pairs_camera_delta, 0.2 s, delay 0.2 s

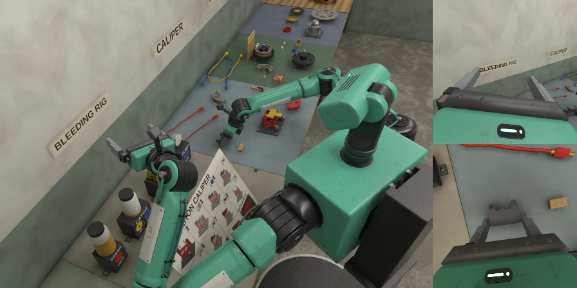R 46 -26 1535, -27 57 78, 41 -66 63, 71. L -224 -22 886, -66 -45 60, 75 -33 57, 110. Base. Camera 1099, -6 -70 -71

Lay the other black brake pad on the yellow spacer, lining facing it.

R: position x=+0 y=-25 z=-24 rotation rx=+0.1 ry=+0.0 rz=+0.0 grip=-10 | L: position x=+0 y=+0 z=+0 rotation rx=+0.0 ry=-0.1 rz=+0.1 | base forward=+0 left=+0 turn_left=+0.0
